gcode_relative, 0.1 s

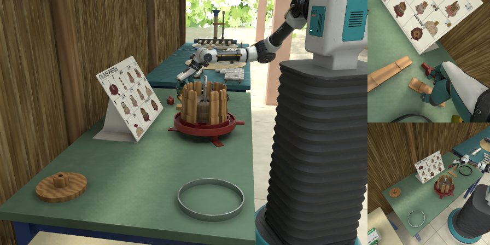R 461 -510 54, -1 0 -100, 100 -1 -1, 26, tips 15 19 124, 16 75 125, 6 43 75, -10 40 66, -21 39 59. Base. Camera 909 1167 560, -24 -90 -36, -97 25 0

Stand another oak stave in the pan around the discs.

G91 G1 X0.2 Y0.5 Z-9.1 A0.0 B0.0 C0.0 S25.9
